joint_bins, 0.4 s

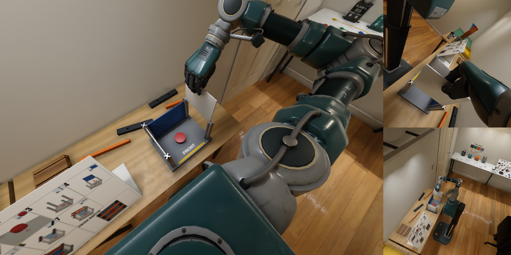R joints 76 89 -67 117 134 -83 -73, 343 -261 323, 1 10 -99, -18 98 10, 0, tips 15 39 124, 21 53 126, 5 52 126, -13 51 121, -28 50 109. Torso joints 740. Base. Head -37 62. Camera 102 -44 661, 37 -28 -89, -60 -80 0

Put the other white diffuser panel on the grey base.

126 120 126 121 127 124 131 0 128 128 128 128 128 128 128 128 128 128 128 128 128 128 128 128 128 128 128 128 128
